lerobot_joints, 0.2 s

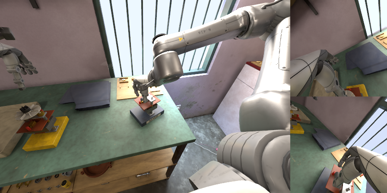R joints 114 83 -104 134 -113 54 -101, 492 -199 147, 7 7 -100, 99 15 8, 8, tips 17 33 122, 18 69 124, 7 46 77, -11 43 69. L joints 77 57 -44 115 66 -99 66, 658 190 276, 0 0 -100, -100 0 0, 104, tips 9 10 133, 25 -112 135, 6 -113 135, -11 -113 131. Torso joints 629. Base. Head -27 41. Camera 130 -39 496, 67 -35 -65, -46 -89 0
{"right_j1.pos": 113.9, "right_j2.pos": 82.8, "right_j3.pos": -104.2, "right_j4.pos": 134.4, "right_j5.pos": -113.2, "right_j6.pos": 53.7, "right_j7.pos": -101.3, "right_grip.pos": 8, "right_thumb_x.pos": 16.8, "right_thumb_y.pos": 33.3, "right_thumb_z.pos": 122.4, "right_index_x.pos": 18.1, "right_index_y.pos": 68.8, "right_index_z.pos": 123.7, "right_middle_x.pos": 6.6, "right_middle_y.pos": 46.4, "right_middle_z.pos": 77.3, "right_ring_x.pos": -10.6, "right_ring_y.pos": 43.3, "right_ring_z.pos": 68.8, "left_j1.pos": 77.3, "left_j2.pos": 57.4, "left_j3.pos": -43.9, "left_j4.pos": 115.1, "left_j5.pos": 66.4, "left_j6.pos": -99.2, "left_j7.pos": 66.1, "left_grip.pos": 100, "left_thumb_x.pos": 8.8, "left_thumb_y.pos": 9.9, "left_thumb_z.pos": 133.1, "left_index_x.pos": 24.9, "left_index_y.pos": -112.5, "left_index_z.pos": 134.8, "left_middle_x.pos": 6.5, "left_middle_y.pos": -112.5, "left_middle_z.pos": 135.3, "left_ring_x.pos": -11.4, "left_ring_y.pos": -113.3, "left_ring_z.pos": 131.3, "t1.pos": 628.7, "forward.pos": 0.0, "left.pos": 0.0, "turn_left.pos": 0.0, "pan.pos": -27.2, "tilt.pos": 40.6}

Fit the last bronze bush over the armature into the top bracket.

{"right_j1.pos": 114.2, "right_j2.pos": 83.1, "right_j3.pos": -104.0, "right_j4.pos": 134.0, "right_j5.pos": -112.2, "right_j6.pos": 53.7, "right_j7.pos": -102.2, "right_grip.pos": 8, "right_thumb_x.pos": 16.9, "right_thumb_y.pos": 33.3, "right_thumb_z.pos": 122.1, "right_index_x.pos": 18.1, "right_index_y.pos": 68.4, "right_index_z.pos": 123.7, "right_middle_x.pos": 6.6, "right_middle_y.pos": 46.9, "right_middle_z.pos": 79.0, "right_ring_x.pos": -10.6, "right_ring_y.pos": 43.2, "right_ring_z.pos": 70.4, "left_j1.pos": 77.3, "left_j2.pos": 57.4, "left_j3.pos": -43.9, "left_j4.pos": 115.1, "left_j5.pos": 66.4, "left_j6.pos": -99.2, "left_j7.pos": 66.1, "left_grip.pos": 100, "left_thumb_x.pos": 8.8, "left_thumb_y.pos": 9.9, "left_thumb_z.pos": 133.1, "left_index_x.pos": 24.9, "left_index_y.pos": -112.5, "left_index_z.pos": 134.8, "left_middle_x.pos": 6.5, "left_middle_y.pos": -112.5, "left_middle_z.pos": 135.3, "left_ring_x.pos": -11.4, "left_ring_y.pos": -113.3, "left_ring_z.pos": 131.3, "t1.pos": 628.7, "forward.pos": 0.0, "left.pos": 0.0, "turn_left.pos": 0.0, "pan.pos": -27.2, "tilt.pos": 40.6}
